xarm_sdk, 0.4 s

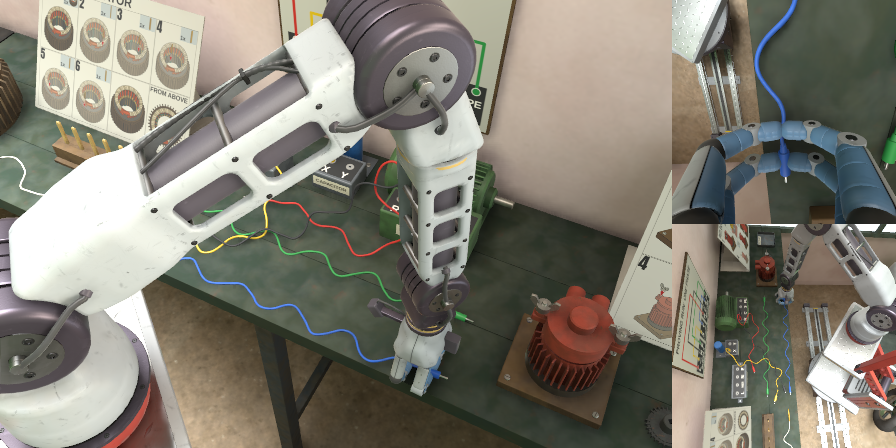R 650 -32 8, 0 0 -100, 80 61 0, 0, tips 18 -7 130, 18 5 130, -18 10 129, -18 -10 129. Base. Camera 344 -444 965, 25 60 -76, 91 -41 -2
arm.set_servo_cartesian([649.8, -32.4, 8.4, -180.0, 0.0, 127.3])
arm.set_gripper_position(0)
arm.move_thumb(18.3, -7.2, 130.0)
arm.move_index(18.4, 4.6, 129.9)
arm.move_middle(-18.4, 10.4, 128.9)
arm.move_ring(-18.4, -10.3, 129.2)
base.move(0.0, 0.0, 0.0)

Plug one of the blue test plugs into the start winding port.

arm.set_servo_cartesian([667.8, -4.6, 70.1, -181.0, -1.2, 126.1])
arm.move_thumb(18.5, 9.3, 117.3)
arm.move_index(18.4, -20.0, 110.0)
arm.move_middle(-18.4, -13.4, 112.3)
arm.move_ring(-18.4, 14.3, 111.1)
